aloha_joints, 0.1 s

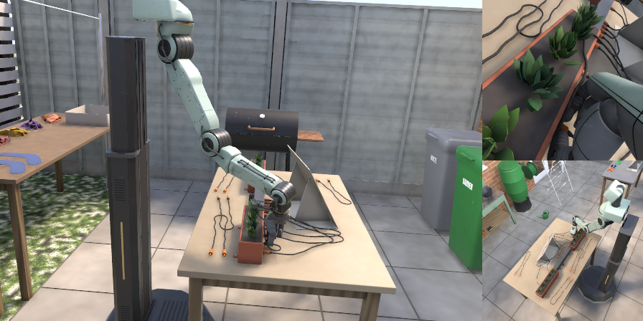R joints 33 27 48 19 -91 -123, 500 -224 28, -6 -22 -97, 1 97 -22, 8, tips 22 37 129, 24 76 130, 8 53 87, -14 49 78. Torso joints 831. Base. Camera 421 -1628 803, -3 95 -30, 100 5 5
[0.575, 0.476, 0.834, 0.324, -1.585, -2.149, 0.07, 0.022, 0.037, 0.129, 0.024, 0.076, 0.130, 0.008, 0.053, 0.087, -0.014, 0.049, 0.078, 0.831, 0.000, 0.000, 0.000]

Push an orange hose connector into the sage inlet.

[0.564, 0.529, 0.726, 0.305, -1.564, -2.124, 0.07, 0.022, 0.037, 0.129, 0.024, 0.076, 0.131, 0.007, 0.052, 0.089, -0.013, 0.049, 0.079, 0.832, 0.000, 0.000, 0.000]
